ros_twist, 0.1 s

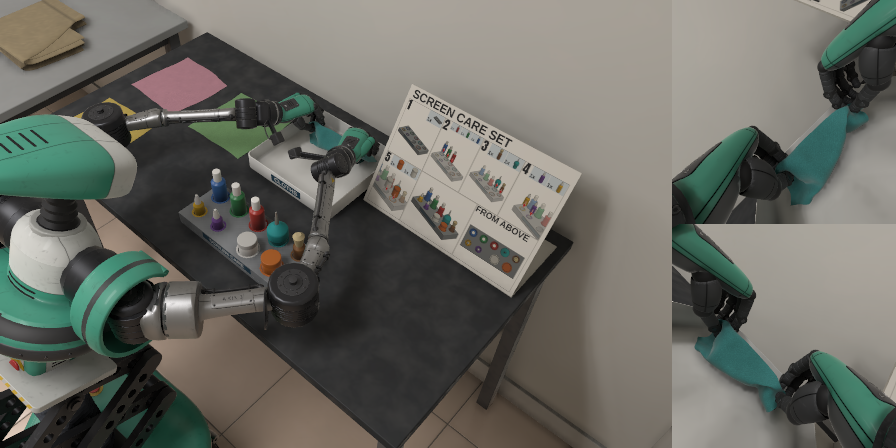R 807 -222 49, 51 7 -86, 83 24 51, 0, tips 16 45 122, 21 59 125, 4 55 124, -12 53 122, -28 55 109. L 823 -76 47, 50 -14 -86, -80 31 -51, 0, tips 15 -41 124, 21 -54 125, 4 -49 125, -13 -47 122, -28 -49 110. Base. Camera -159 -912 1124, 52 41 -75, 62 -78 1

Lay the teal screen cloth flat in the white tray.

right_twist: {linear: {x: -0.050, y: 0.003, z: -0.025}, angular: {x: 0.00, y: 0.00, z: 0.00}}
right_gripper: {position: 0.000}
right_thumb: {thumb_x: 0.000, thumb_y: 0.000, thumb_z: 0.000}
right_index: {index_x: 0.000, index_y: 0.000, index_z: 0.000}
right_middle: {middle_x: 0.000, middle_y: 0.000, middle_z: 0.000}
right_ring: {ring_x: 0.000, ring_y: 0.000, ring_z: 0.000}
right_little: {little_x: 0.000, little_y: 0.000, little_z: 0.000}
left_twist: {linear: {x: -0.056, y: 0.000, z: -0.027}, angular: {x: 0.00, y: 0.00, z: 0.00}}
left_gripper: {position: 0.000}
left_thumb: {thumb_x: 0.000, thumb_y: 0.000, thumb_z: 0.000}
left_index: {index_x: 0.000, index_y: 0.000, index_z: 0.000}
left_middle: {middle_x: 0.000, middle_y: 0.000, middle_z: 0.000}
left_ring: {ring_x: 0.000, ring_y: 0.000, ring_z: 0.000}
left_little: {little_x: 0.000, little_y: 0.000, little_z: 0.000}
cmd_vel: {linear: {x: 0.000, y: 0.000}, angular: {z: 0.00}}
